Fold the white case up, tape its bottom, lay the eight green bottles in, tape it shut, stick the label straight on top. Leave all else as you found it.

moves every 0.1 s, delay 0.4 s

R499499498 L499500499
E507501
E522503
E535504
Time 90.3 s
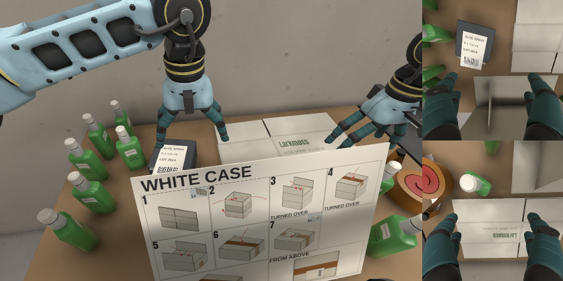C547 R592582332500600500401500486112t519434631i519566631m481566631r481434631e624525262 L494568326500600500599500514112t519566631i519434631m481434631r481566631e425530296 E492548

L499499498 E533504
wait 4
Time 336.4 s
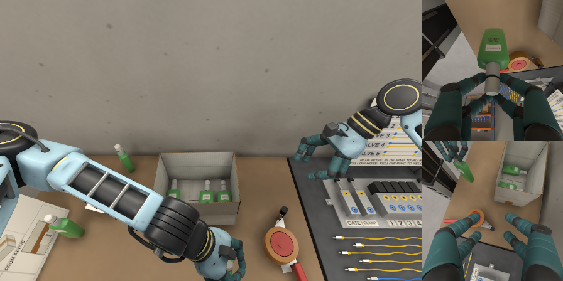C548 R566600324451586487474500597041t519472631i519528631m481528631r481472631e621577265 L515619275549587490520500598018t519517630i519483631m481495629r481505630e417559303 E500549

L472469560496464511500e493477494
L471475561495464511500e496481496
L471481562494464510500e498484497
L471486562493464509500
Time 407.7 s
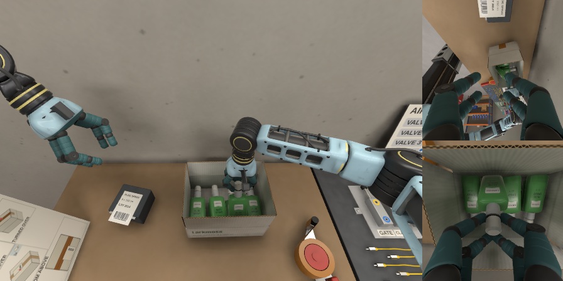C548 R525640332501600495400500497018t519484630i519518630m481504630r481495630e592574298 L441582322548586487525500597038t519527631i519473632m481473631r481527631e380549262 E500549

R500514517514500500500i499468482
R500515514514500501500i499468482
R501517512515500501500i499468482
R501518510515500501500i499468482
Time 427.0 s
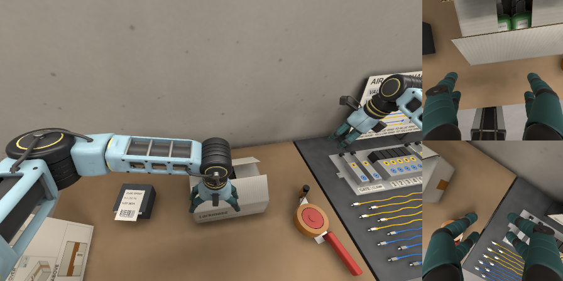C548 R615620368486598515574500567049t519468631i519532631m481532631r481468631e615563283 L506633314500600500600500503112t518566631i519434631m481434631r481567631e430568306 E500549

B470546449
B475539457
B480530467
B486520477
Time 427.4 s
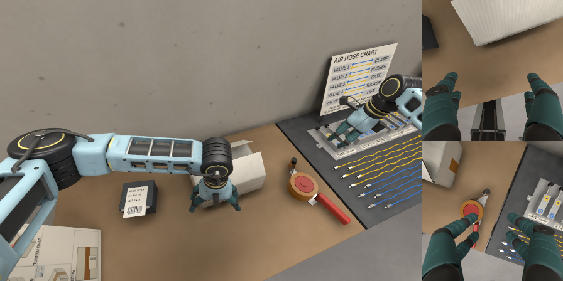C548 R616620369486598515574500567049t519468631i519532631m481532631r481468631e614563280 L506633315500600500600500503112t518566631i519434631m481434631r481567631e430568306 E500549

B493510488
hold
hold
hold
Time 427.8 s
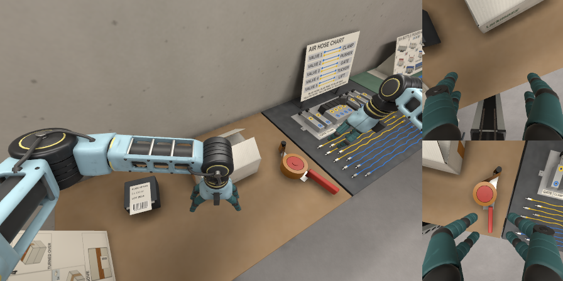C548 R616620369486598516574500567049t519468631i519532631m481532631r481468631e616563285 L507633315500600500600500503112t518566631i519434631m481434631r481567631e432568307 E500549

hold
hold
hold
hold
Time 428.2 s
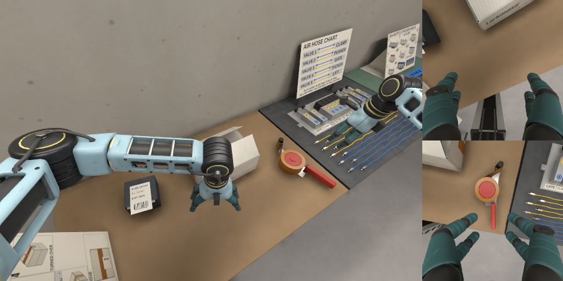C548 R616621368486598515574500567049t519468631i519532631m481532631r481468631e615563283 L506633315500600499600500503112t518566631i519434631m481434631r481567631e431568305 E500549

hold
hold
hold
hold
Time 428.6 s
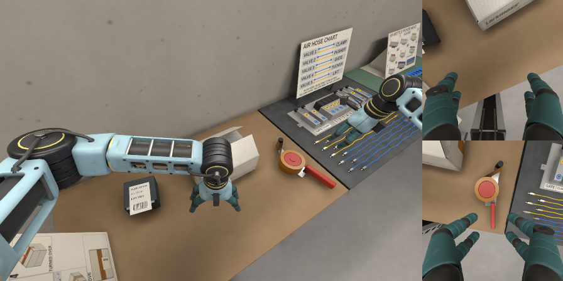C548 R616620368486598515574500567049t519468631i519532631m481532631r481468631e615563283 L506633314500600500600500503112t518566631i519434631m481434631r481567631e431568306 E500549

hold
R498499498
R499503499e498505503 L499504499e501504500
R499509499e498511503 L499510499e501511500
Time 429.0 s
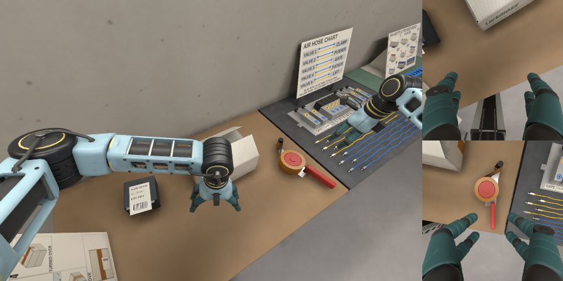C548 R616620368486598515574500567049t519468631i519532631m481532631r481468631e615563283 L506633314500600500600500503112t518566631i519434631m481434631r481567631e431568305 E500549

R499517499e498519502 L499518499e501519500
R499523498e498524502 L499524499e501524500
R498530498e497528502 L499530499e501528499
R498529498e497526503 L499529499e501527500
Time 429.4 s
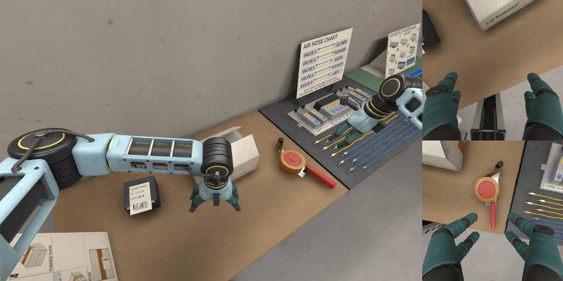C548 R616620368486598515574500567049t519468631i519532631m481532631r481468631e615563283 L506633314500600500600500503112t518566631i519434631m481434631r481567631e431568306 E500549

R498527499e498526503 L499527499e501526500
R499525499e498526503 L499527499e501526500
R499524499e498526502 L499525499e501526500
R499525498e498526502 L499525499e501526500
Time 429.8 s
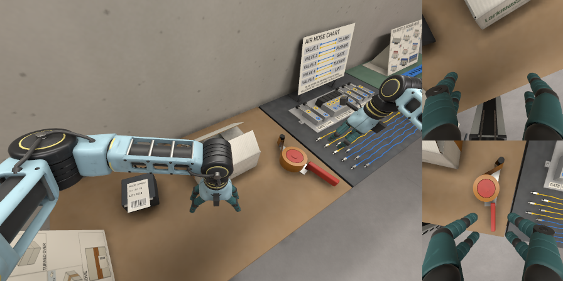C548 R616622368486598515574500567049t519468631i519532631m481532631r481468631e615564283 L506635314500600499600500503112t518566631i519434631m481434631r481567631e431570305 E500549

R499523498e498525502 L499523499e501525500
R499522498e498524502 L499523498e501524500
R499521499e498523502 L499522499e501523500
R499522499e498524502 L499522499e501523500
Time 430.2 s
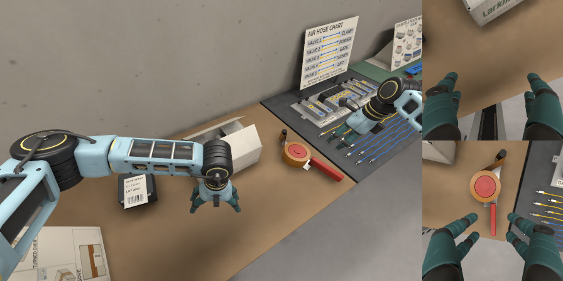C548 R616622368486598515574500567049t519468631i519532631m481532631r481468631e615564283 L506635314500600500600500503112t518566631i519434631m481434631r481567631e431570305 E500549

R499522499e498524502 L499523499e501524500
R499522498e499524502 L499522499e501523500
R498523498e498524502 L499524499e501524500
R498520498e499523502 L499521499e500522500
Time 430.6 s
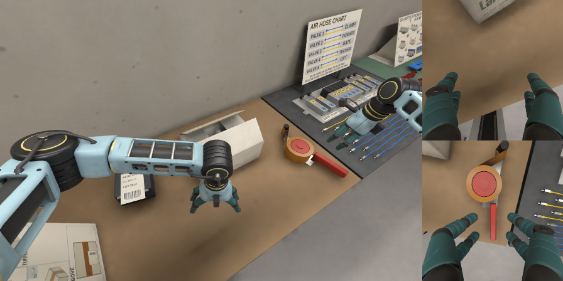C548 R616622368486598515574500567049t519468631i519532631m481532631r481468631e615564283 L506635314500600500600500503112t518566631i519434631m481434631r481567631e431570306 E500549

R499521499e498523502 L499522499e500523500
R499518499e499522502 L499519499e500522501
R499514499e499520502 L499515499e500519501
R499507499 L499508499
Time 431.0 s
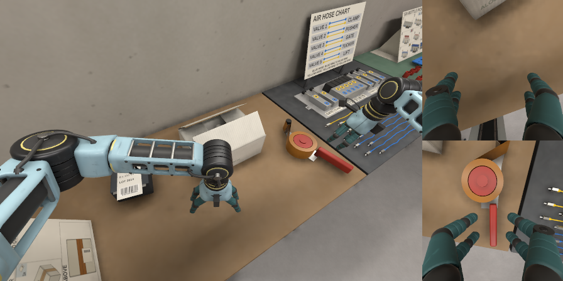C548 R616622368486598515574500567049t519468631i519532631m481532631r481468631e615564283 L506635314500600500600500503112t518566631i519434631m481434631r481567631e431570305 E500549

hold
hold
hold
R500516498
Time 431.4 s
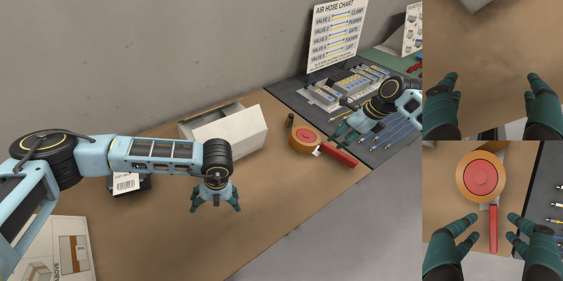C548 R616620368486598515574500567049t519468631i519532631m481532631r481468631e615563283 L506633314500600500600500503112t518566631i519434631m481434631r481567631e431568306 E500549

R502532499
R502541499
R501536499
R499526498
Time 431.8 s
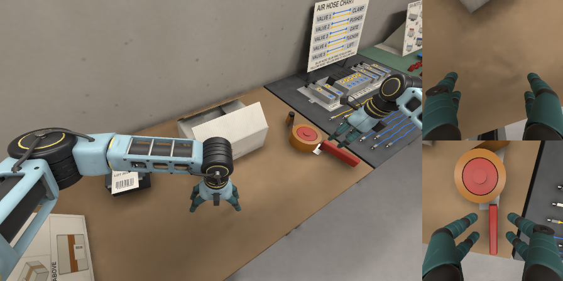C548 R616621368486598515574500567049t519468631i519532631m481532631r481468631e615563284 L506633315500600500600500503112t518566631i519434631m481434631r481567631e431568306 E500549

R499517498
hold
R499503499
hold
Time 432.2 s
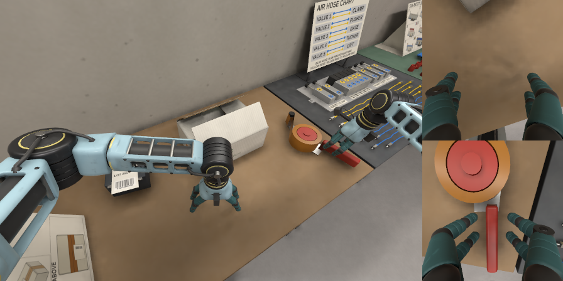C548 R617634368486598515574500567049t519468631i519532631m481532631r481468631e612568285 L506633314500600500600500503112t518566631i519434631m481434631r481567631e431568306 E500549

hold
hold
Rt500506500i500494500m500495500r500506500
Rt500512500i500488500m500488500r500512500
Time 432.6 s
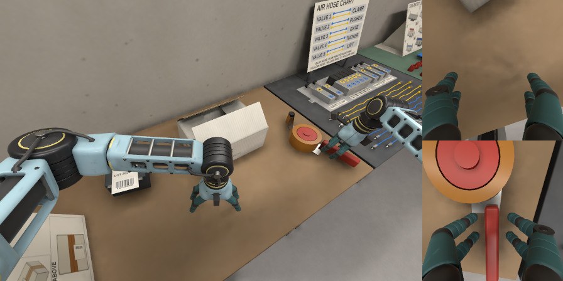C548 R617636369486598515574500567049t519468631i519532631m481532631r481468631e611569285 L506633314500600500600500503112t518566631i519434631m481434631r481567631e431568306 E500549

Rt500512500i500488500r500512500
Rt500511500i500487500m500488500r500512500
Rt500508500m500492500r500508500
Rt500505499i500491497m500492498r500508498
Rt500511495i500481491m500482492r500518492
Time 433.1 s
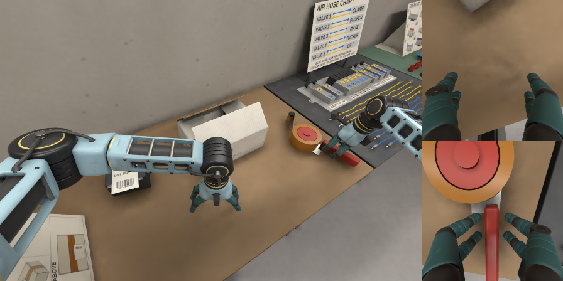C548 R617636369486598515574500567029t519478631i519523631m481523631r481477631e611569285 L506633314500600500600500503112t518566631i519434631m481434631r481567631e431568306 E500549

Rt500519490i500471483m500471484r500528484
Ri500471483m500471484r500529484
Ri500472484m500472485
hold
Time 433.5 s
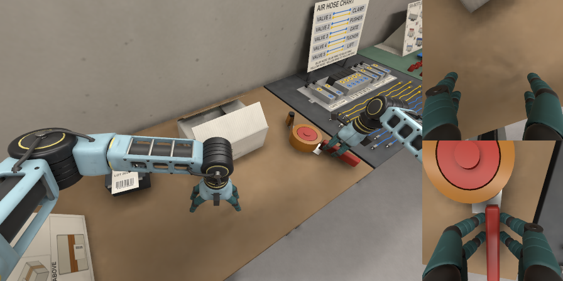C548 R617637369486598515574500567017t519483631i519516631m481517631r481483631e611569285 L506633314500600500600500503112t518566631i519434631m481434631r481567631e431568306 E500549

hold
hold
hold
R499497498
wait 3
R499494498 L498491502500492496500t500494500i500506500m500507500r500493499
R499489498 L497482506500485493500t500488500i500512500m500513501r500487500
R499479498 L495473511500479490500t500488500i500512500m500513500
R498469498 L494469515499478489500t500489500i500511500m500511500r500489500
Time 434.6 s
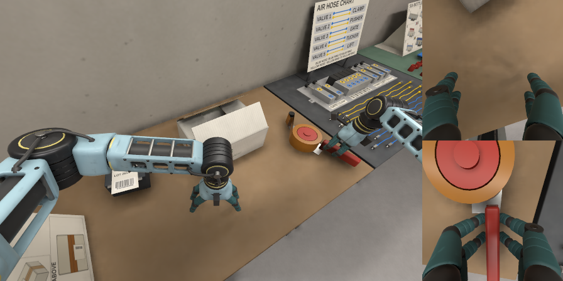C548 R617636368486598515574500567016t519484630i519516630m481516630r481484630e612569285 L506633314500600500600500503112t518566631i519434631m481434631r481567631e431568306 E500549

R498456499 L493467518499478489500t500498500i500503500m500503500r500497500
R498447499502498501500 L492466521498479489500t500490501i500515501m500515501r500485501
R497445501507489502500 L493467523498480490500t500498500i500504500m500503500r500497500
R494447503512478502500 L492467525497481490500t500501499i500499499m500499499r500501499
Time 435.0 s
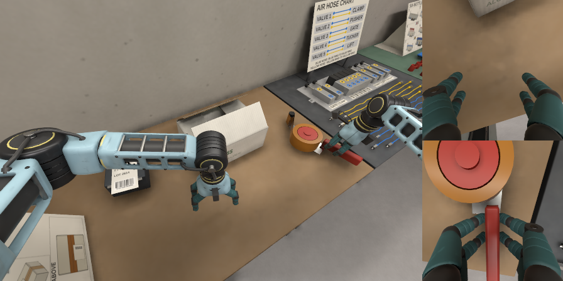C548 R617633368487598515574500567016t519484630i519516630m481516630r481484630e613567284 L506627317508600500598492520092t518553631i519445631m481446631r481555632e424566304 E500549

R491448506517470502500e510486491 L492468526497481491500t500493499i500511499m500511499r500490499
R488448509519467501500e507488493 L492468526496482491500t500500499i500499499m500498499r500501499
R485445513521467499500e505486497 L492469526496482491500t500501500m500497500
R481444515521468498500 L492470527495483491500
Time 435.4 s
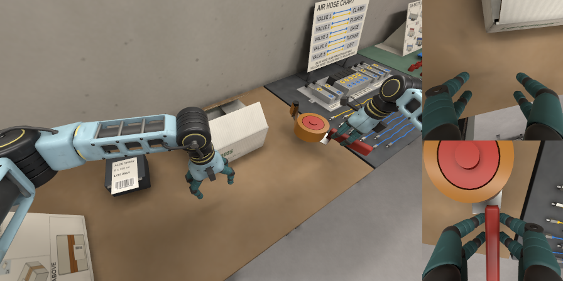C548 R617618368486598517572498570016t519484630i519516630m481516630r481484630e615563282 L504617324519598501589482541076t518546632i519455632m481456632r481546632e419564303 E500549

R479443518522469497500 L491471528495483491500
R476443520522469496500 L491471529495483491500
R475443522523470495500 L491472530495483490500
R474443523524471494500 L491473530494482490500
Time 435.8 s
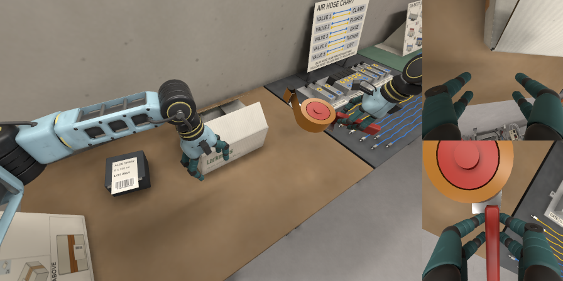C548 R612599373477592532537478590016t519484630i519516630m481516630r481484630e619557279 L502604334530595502574475563077t518547631i519454631m481454631r481546631e415561302 E500549

R472445524525472493500 L491475531493482489500
R471446525526473491500 L491477531492481489500
R471449526526474490500 L491480532491481488500
R471453526526475489500 L491483531490481488500
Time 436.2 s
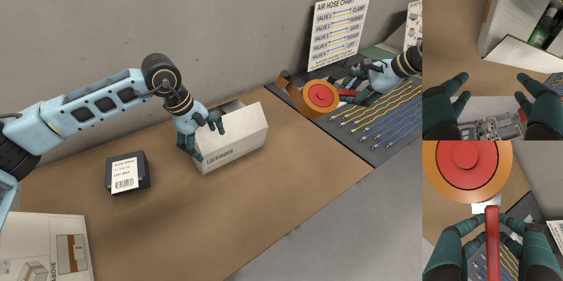C548 R604579381468584545501453588016t519483630i519515630m481516630r481484630e617553283 L499594345540592503556473578079t518548631i519453631m481452631r481548631e414559302 E500549

R470457526527477488500 L491489529489481488500
R470461526527478487500i500473486 L492494526489481488500
R471467525528479487500 L492501522488481488500
R472472524528480486500 L493507519488482488500
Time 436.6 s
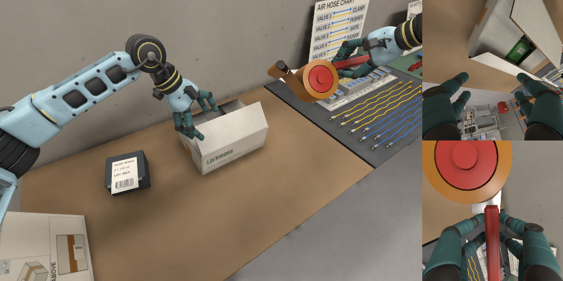C548 R595561390461572557468431565016t519483630i519515630m481516630r481484630e612550289 L497587356551586504534476591079t518548631i519453631m481452631r481548631e415558302 E500549

R474480523529481485500e485499511 L494515515487482488500
R475486522530483484500 L496520511488484489500
R478495520530484483500 L497516505491488492500
R479503517530486482500 L498508501496494496500
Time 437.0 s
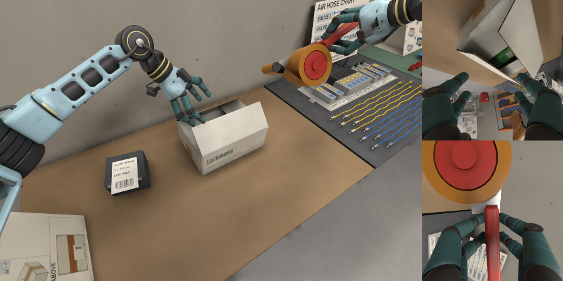C548 R586549399455561566446423534016t519483630i519515630m481516630r481484630e607548293 L495585365561579505512485598079t518548631i519453631m481452631r481548631e416559302 E500549

R482513514530487482500
R484521512530488482500
R488532509530490481500
R491537506529492482500
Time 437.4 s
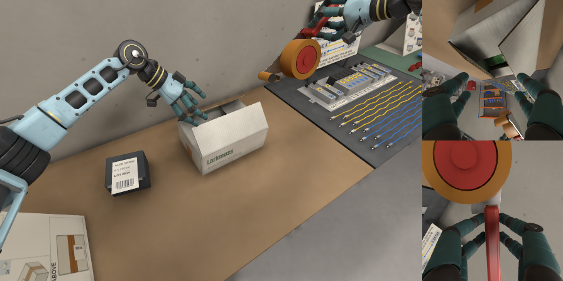C548 R578544408450545574428431493016t519483630i519515630m481516630r481484630e603550296 L494590370570572506492499600079t518548631i519452631m481452631r481548631e416564301 E500549

R495529502520495487500
hold
R499503498503500498500
hold
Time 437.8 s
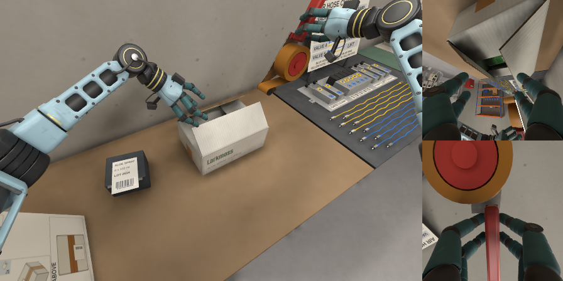C548 R572552414446527580418461458016t519483630i519515630m481516630r481484630e602562296 L494591370570571507490500600079t518548631i519452631m481452631r481548631e416565301 E500549

R499498497
hold
hold
hold
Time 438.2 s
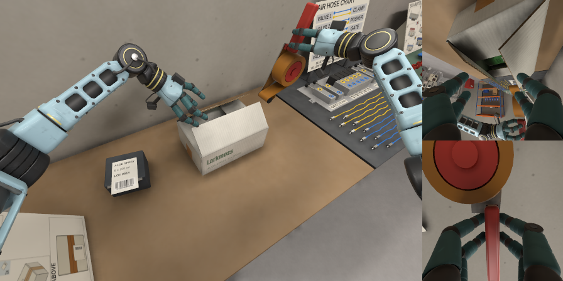C548 R571558415445520581417474451016t519483630i519515630m481516630r481484630e601566295 L494591370570571507490500600079t518548631i519452631m481452631r481548631e415565301 E500549

hold
hold
L499499497
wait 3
R497510497 L499513499
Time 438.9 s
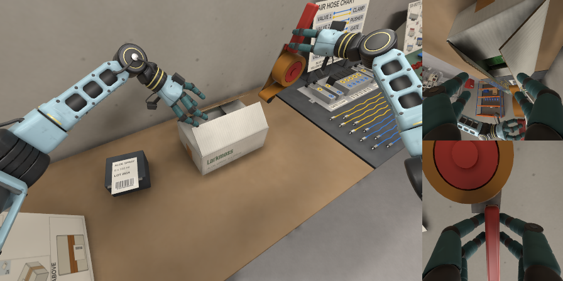C548 R571558415446520582417474451016t519483630i519515630m481516630r481484630e602566295 L494591370570571507490500600079t518548631i519452631m481452631r481548631e416565301 E500549

R495523497499500499500 L499527500500501500500
R493536496 L499537500
R494539496 L498537499
R494540495e497517496 L498534498
R494538495e496515496 L499530498
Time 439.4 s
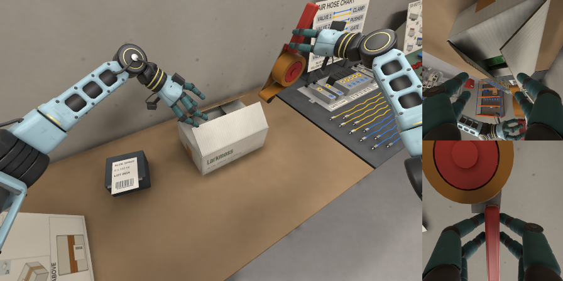C548 R571559415446520582417474451016t519483630i519515630m481516630r481484630e602568294 L494593370570571507491500600079t518548631i519452631m481452631r481548631e416566301 E500549

R494533495 L499525498i500500501
R494527496 L499520498t501500500
R494517496 L499516498
R492508496
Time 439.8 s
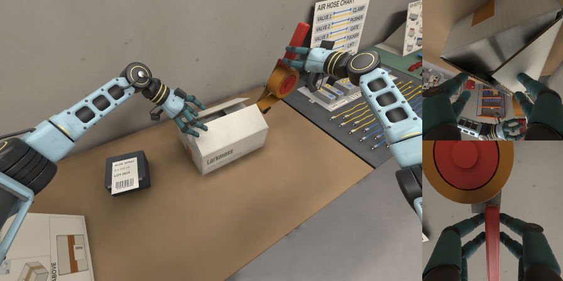C548 R569573414446521581416474451016t519483630i519515630m481516630r481484630e601574292 L494605370570571506492500600080t518548631i519452631m481452631r481548631e417571300 E500549

R481499489 Li500498500
R469492481 L500506499t502501500
R465488479
R470488482
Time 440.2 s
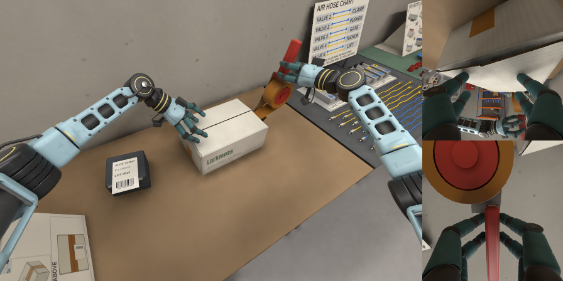C548 R567582413446521581417474451016t519483630i519515630m481516630r481484630e600577292 L493610370570571506492500600079t518548631i519453631m481452631r481548631e417572300 E500549

R480491489499499501500t500519492i500476487m500470484r500526485 Lt502502500i500498501
R489494494
R495493497i500479488m500469483r500524487 L499506498
R497489498 Li500497501
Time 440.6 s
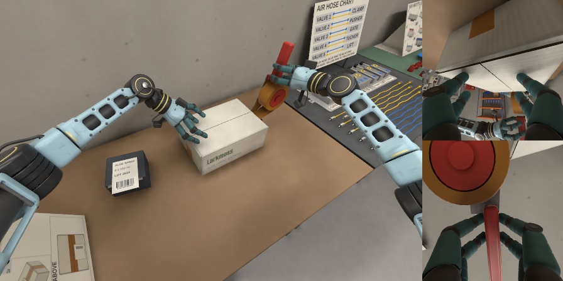C548 R558581408447522582416475452016t518482630i519513630m481517630r481485630e604577288 L493611371570571506492500600078t518547631i519453631m481452631r481548631e418572300 E500549

R497484499 Li500497500
R497482499 Lt502503500
R497481499
R497482499
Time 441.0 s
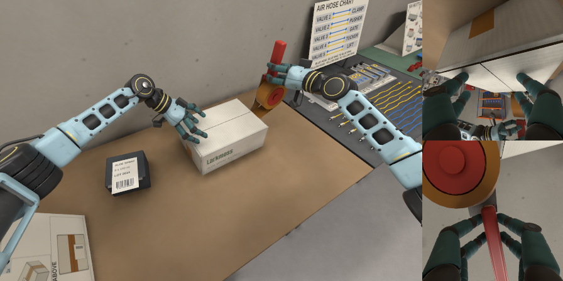C548 R555579406447522582416477451016t518480630i519512630m481518631r481486629e605577288 L493611371570571505492500600079t518547631i519453631m481452631r481548631e418572300 E500549

R497483499
R497485499 Li500496500
R497489499e501493503
R500493500e500495503 Lt502503500
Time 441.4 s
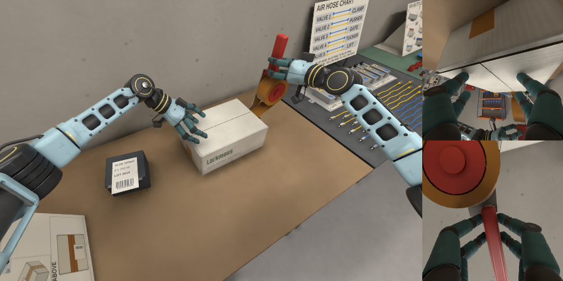C548 R555573406446522582416477451016t518480630i519512630m481518631r481486629e606574289 L493611370570571506492500600079t518548631i519453631m481452631r481548631e417572300 E500549

R513499508499500502500 Li500495500
R525502515500500499500
R516493510503500495500t501522491i499478488m499469482r499524487
R497480498506500490500t501520492i499476487m499470483r499526486
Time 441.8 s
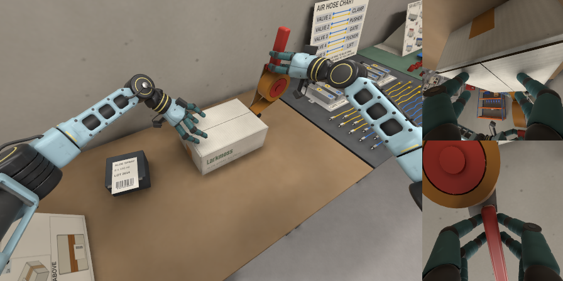C548 R555569406446522581416477451016t518480630i519512630m481518631r481486629e606572289 L493610370570571506492500600079t519548631i519453631m481452631r481548631e417572300 E500549

R476474486509500485500t500518492i499474486m499471483r499527485
R464477479511501481500 Li500494500
R458484476512500479500 Lt502503499
R455490475513500479500
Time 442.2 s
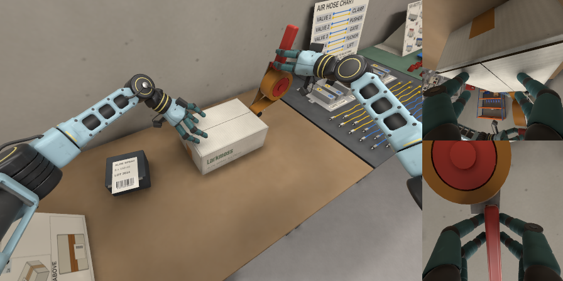C548 R561569410447522582415481450016t519483629i519515630m481516630r481485630e605571291 L493610370570571506492500600079t519548631i519453631m481452631r481548631e417572300 E500549

R455495474513499478500
R455500474513500478500
R455505474513500478500 Li500493499
R456509475513500478500
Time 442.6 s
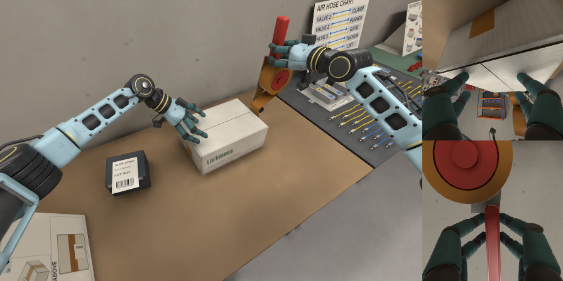C548 R551562404452523585414503450016t519484629i519515630m481516630r481484630e608568290 L494610371570571506492500600079t519548631i519453631m481452631r481548631e418572300 E500549

R456514475513499478500 Lt501502500
R458517476513500478500
R459521477513500478500
R461523478513500479500
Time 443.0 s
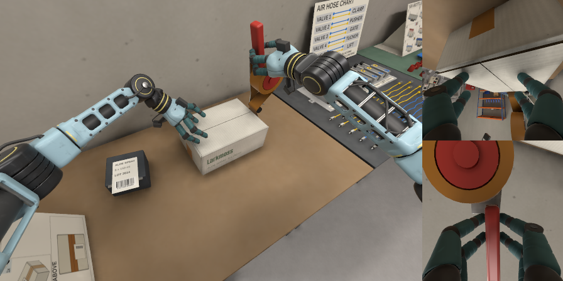C548 R535562394458521588419536453016t519484629i519516630m481516629r481484630e605572290 L494610371570571506492500600080t519548631i519453631m481452631r481548631e418572300 E500549

R462529478510499483500 Li500493499
R465531479507499489500t500517493i499472485m499472484r499528485
R473525484504500493500 Lt501502501
R482516489i499474487m499470484r499526486 L499504499
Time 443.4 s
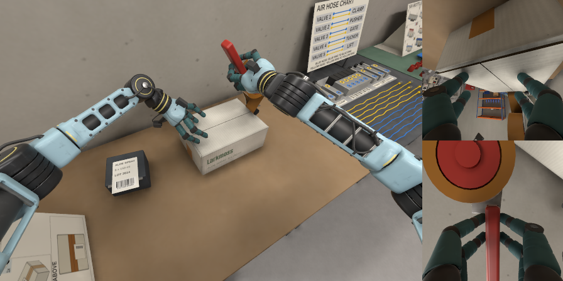C548 R521569386463518591432562460016t519484629i519516630m481516629r481484630e599579292 L494610371570571506492500600080t519548631i519452631m481452631r481548631e418572300 E500549

R485508492 L495492499
R485504492i499476487m499469483r499525487 L489478499t501501500
R482502490 L476461502t500498500i500506501m500504500r500495500
R482500488 L466453502t499493500i500515501m500510500r500489500
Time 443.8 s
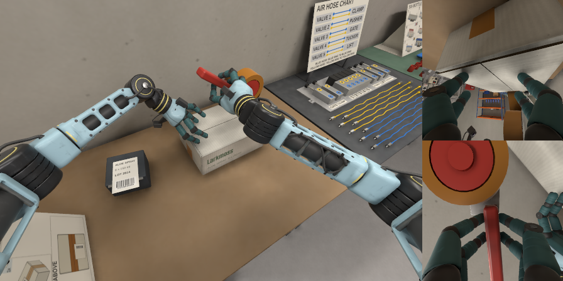C548 R510577380465515593442574466016t518482630i519514630m481518630r481486629e594585292 L494611371570571506492500600082t519549631i519452631m481452631r481548631e418573300 E500549

R486499489i499476488m499469483r499524487 L471464501t499499500i500504501m500499500r500501500
L484480500
R499500498499500502500
hold
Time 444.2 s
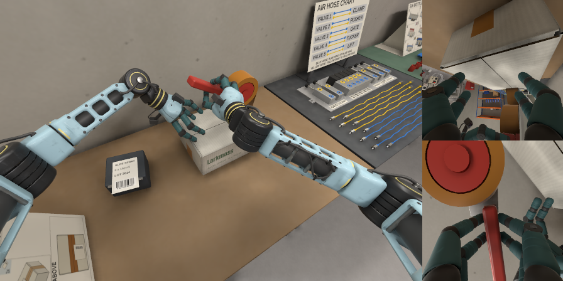C548 R505579377466515593443575467016t518482630i519514630m481518630r481486629e590586292 L489603370570571506491500600083t519549632i519450631m481454631r481546631e413568299 E500549

hold
hold
Ri499476488m499469483r499524488
Ri499476488m499469483r499524488
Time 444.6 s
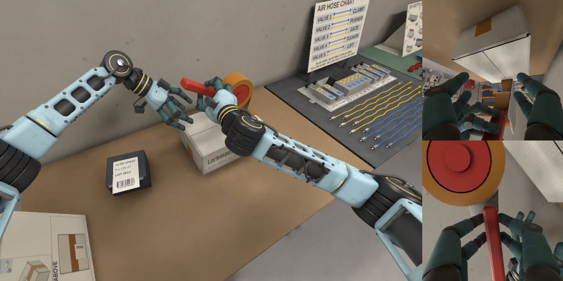C548 R502579375466515593443575467016t518482630i519514630m481518630r481486629e589587293 L483596371570571506491500600080t518548632i519452632m481453631r481547631e412566299 E500549

Ri499476488m499469483r499524488 L501500499
Ri499476488m499469483r499524488
Ri499476488m499469483r499524488
Rt501520492i499476488m499469483r499524488
Ri499476488m499469483r499524488
Ri499476488m499469483r499524488
R498500498i498476488m499469483r499524488 L489492501t500489500i500511500m500511500r500488500
R494501496i498476488m499469483r498524488 L467478505
R490501493i498476488m499469483r498524488 L446466508t500490500i500510500m500511500r500488500
R487501491500500501500i498476488m499469483r498524488 L434462509t500489500i500511500m500511500r500488500
R484500490i498477488m498469483r498523488 L433466507t500489500i500511500m500512500r500488500
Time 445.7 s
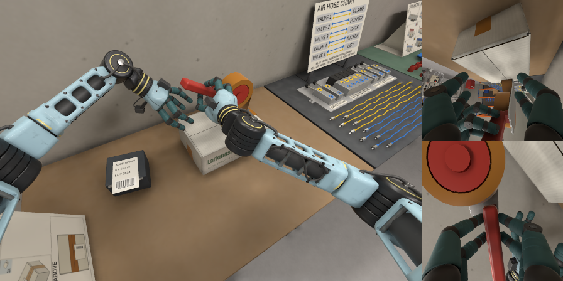C548 R502579375466515593443575467016t518482630i519514630m481518630r481486629e589587293 L483596371570571506491500600080t518548632i519452632m481452631r481548631e412566299 E500549

R483501489i498476488m498469483r498523488 L436470504t500488500i500512500m500512500r500488500
R479501487i498476487m498469482r498524487 L451477501t500487499i500513499m500513499r500488499
R474501483i498476487m498469482r498524487 L471486499t500488499i500513499m500513499r500488499
R468501480i498476488m498469483r498523488 Lt500494500i500506500m500506500r500495500
